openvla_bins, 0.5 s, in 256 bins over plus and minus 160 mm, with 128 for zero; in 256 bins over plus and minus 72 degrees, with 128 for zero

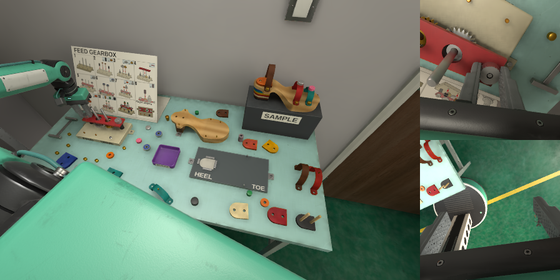R 569 -18 188, 0 62 79, 89 36 -28, 110. L -537 -112 827, 1 61 79, -100 5 -4, 24. Base. Head 27 52. Camera 660, 0 -61 -79

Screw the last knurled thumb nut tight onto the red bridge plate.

128 128 128 128 128 128 255 128 128 128 128 128 128 90 128 128 128 128 128
